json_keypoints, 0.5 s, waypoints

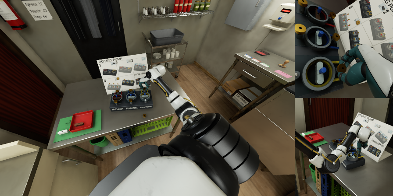R 513 -411 106, 0 0 -100, 93 37 0, 17, tips 14 30 124, 24 63 126, 6 62 125, -10 43 56, -22 42 51. Base. Head -40 50. Camera 51 -56 682, 49 -41 -77, -64 -77 0
{"arm": {"points": [513.4, -410.6, 225.6, 496.3, -418.0, 105.6, 530.7, -404.2, 105.6], "thumb": [13.8, 30.1, 123.9], "index": [23.8, 62.7, 125.5], "middle": [6.0, 61.7, 124.7], "ring": [-10.1, 42.7, 55.6], "little": [-22.0, 42.1, 50.7]}, "base": [0.0, 0.0, 0.000], "head": [-0.698, 0.872]}

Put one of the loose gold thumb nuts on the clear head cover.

{"arm": {"points": [513.7, -410.4, 226.1, 505.2, -403.8, 106.1, 522.2, -417.8, 106.1], "thumb": [19.3, 56.6, 113.9], "index": [21.5, 47.2, 120.1], "middle": [5.7, 51.6, 120.5], "ring": [-10.3, 42.9, 55.4], "little": [-21.6, 42.1, 50.6]}, "base": [-0.1, 0.0, 0.000]}
